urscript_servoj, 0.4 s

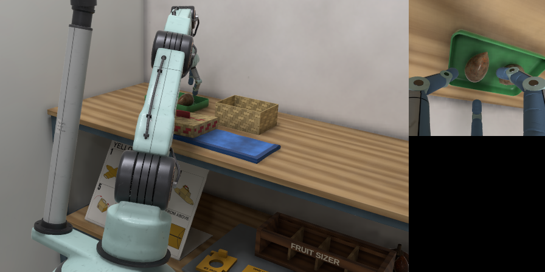R joints -34 36 42 -11 77 -44, 593 349 73, 23 9 -97, 20 97 14, 71, tips 0 -43 147, 38 22 147, -38 22 147. Torso joints 57. Base. Camera -813 -689 536, 78 53 -34, 57 -82 4
servoj([-0.6002, 0.6245, 0.7261, -0.1875, 1.3494, -0.7592])
rq_move(127)
set_thumb([0.000, -0.043, 0.147])
set_index([0.038, 0.022, 0.147])
set_middle([-0.038, 0.022, 0.147])
set_torso([0.057])
set_base([0.000, 0.000, 0.0000])

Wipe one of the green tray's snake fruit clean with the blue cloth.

servoj([-0.5965, 0.6067, 0.8614, -0.1959, 1.2327, -0.7239])
rq_move(152)
set_thumb([0.000, -0.036, 0.147])
set_index([0.032, 0.019, 0.147])
set_middle([-0.033, 0.018, 0.147])
set_base([0.000, 0.000, 0.0003])
